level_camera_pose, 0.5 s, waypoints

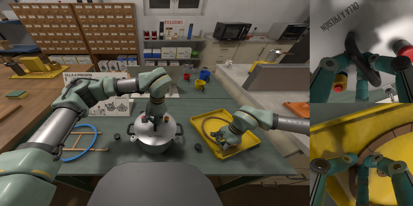R 362 549 265, 2 100 4, 45 -4 89, 7, tips 0 -15 147, 7 7 146, -6 7 145. L 5 422 319, -3 100 3, -100 -3 2, 0, tips 0 9 144, 5 -1 144, -5 -1 144. Base. Head 0 42. Camera 570, 0 68 74, 100 0 0
R590637316502600504545496589007t500500500i500500500m500500500 L501605330497600503400497502000t500500500i500500500m500500500 B500500500 E500500

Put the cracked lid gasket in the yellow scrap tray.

R590628316502600504545496589039t500485499i517508500m483508500 L500597330497600503400497502042t500519503i520486502m480486503
